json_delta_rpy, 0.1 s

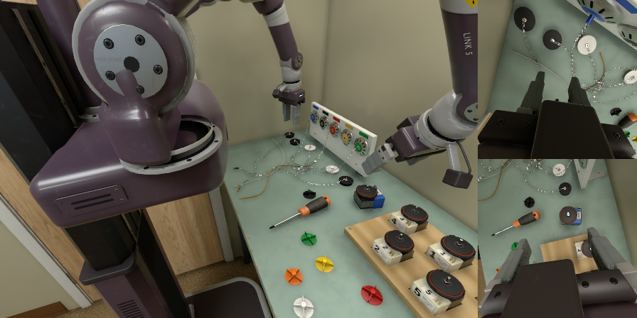R 493 -130 207, 3 55 -83, 100 -6 0, 94. L 479 337 134, 1 0 -100, 32 -95 0, 41. Base. Camera 92 -475 528, 16 83 -53, 96 -25 -11

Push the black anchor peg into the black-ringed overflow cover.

{"right": {"position": {"x": 0.5, "y": 0.0, "z": -0.2}}, "left": {"position": {"x": -15.3, "y": -3.7, "z": -3.7}, "rotation": {"roll": 0.0, "pitch": 0.1, "yaw": 9.7}, "grip": 0.45}}
